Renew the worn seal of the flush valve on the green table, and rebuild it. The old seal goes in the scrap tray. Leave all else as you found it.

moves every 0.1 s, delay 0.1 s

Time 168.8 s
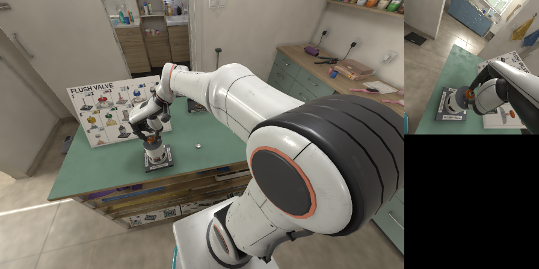C548 R446624355500600500400500509011t521544676i522590678m509562600r486557590l470556581e526531271

R501499500500521500500m500500496r500500496l501501497
R501499500501522500500m500500496r500501496l500501497
R501499500501522500500m500500496r500501496l500501497
R501499500501521500500m500500496r500501496l500501497
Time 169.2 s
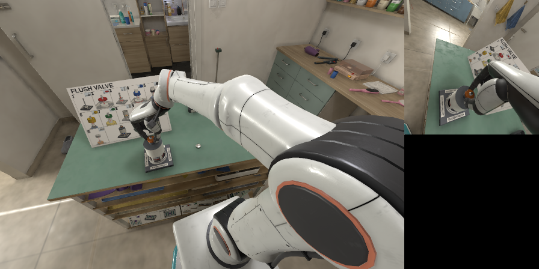C548 R446624356500600499408501539011t521544676i522590678m509562595r486558585l470558576e530532264

R502500500501521500500m500500496r499501496l500501497
R502500500501521500500
R501500500500521500500m500501497r499502498l500501498
R501500500500520500500
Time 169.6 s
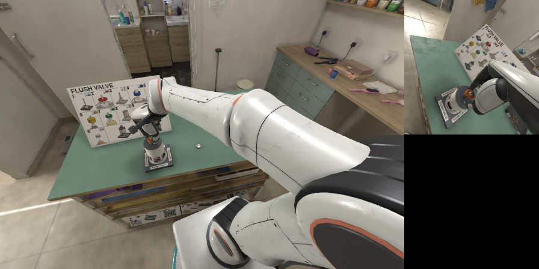C548 R446624356500600500425500567010t522544676i522591678m509563591r486559581l469559573e535533259

R502500500500520500500
R502500500501521499500r500502499
R502500500500521499500
R502500500500521499500
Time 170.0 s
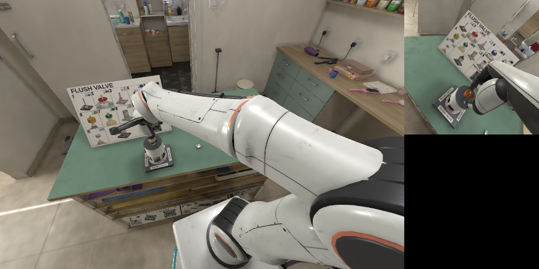C548 R446624355500600500449500586011t522545676i522591678m509563589r486561580l469559572e539533259

R502500501500522499500
R502499501500521499500
R502499501501514500500
hold
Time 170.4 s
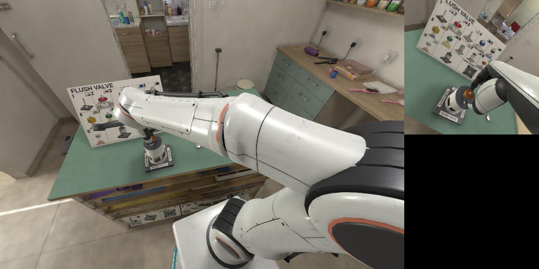C548 R446624356499600500478500598011t523544677i522590678m509563589r486561579l469559572e538533263

R501499500500499500500
hold
hold
Rt499520494m500501500
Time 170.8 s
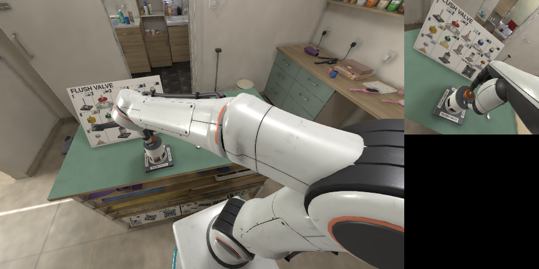C548 R446624355499600500479499598011t523544677i522590678m509564589r486561579l469559572e538533263

hold
R502499501500501500500
R502499500500506500500
R502499500500512500500
R502499501500515500500
R502499500500515500500
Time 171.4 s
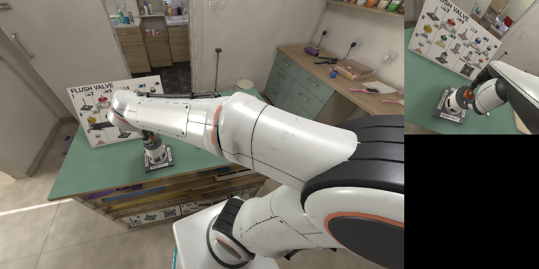C548 R446624355499600501488499599011t522544677i522590678m510564589r486561579l469559572e537532265

R502500500499516500500
R502499500499516500500
R502499500499516499500
R502500500500516499500
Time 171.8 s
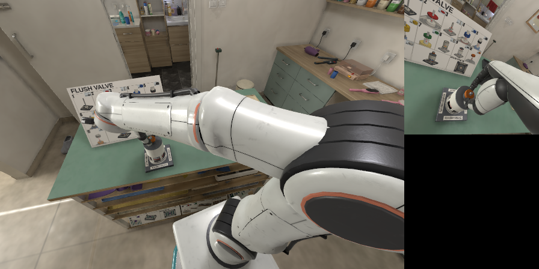C548 R446624355498600501512499599011t522544677i522590678m510564589r486561579l469559572e533532268

R502500500500516499500
R502499500499516500500
R502499500499511500500
hold
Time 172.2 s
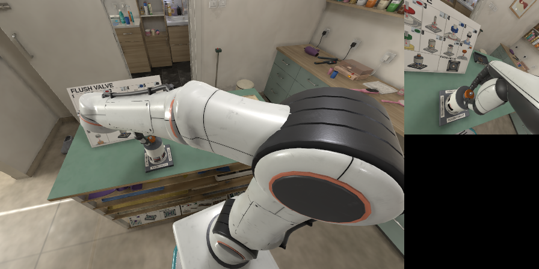C548 R446624355499600501536499593012t521544677i522590678m510564589r486561579l469559572e526531272

hold
R502500500499504499500
R501500500499508500500t502525492i504476492
R501500500499511500500t502526491i504475491
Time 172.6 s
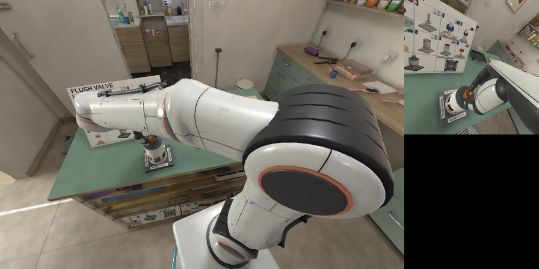C548 R446624356499600501541499591012t521544677i522590678m510564589r486561579l469559572e524531274

R502499500500512500500i504474491
R501500500500513500500
R501499499499514500500i503475491
R502499499499514499500
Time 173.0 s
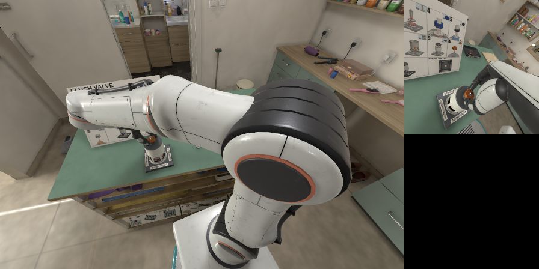C548 R446624356499600502557499582011t520544676i523590678m510564589r486561579l469559572e519531276

R502500499499513499500
R502499499500508500500
hold
R502499499
